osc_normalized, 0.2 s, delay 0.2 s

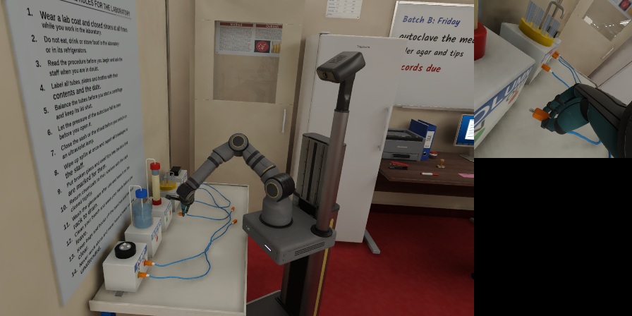R 371 -323 55, 13 -17 -98, -64 -76 5, 7, tips 11 26 105, 21 46 106, 6 45 106. Base. Camera 804 912 813, -47 -82 -34, -87 48 5

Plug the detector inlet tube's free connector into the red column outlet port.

[0.053, -0.032, -0.001, 0.001, 0.000, -0.019, 1.00, 0.000, 0.000, 0.000, 0.000, 0.000, 0.000, 0.000, 0.000, 0.000, 0.000, 0.000, 0.000]
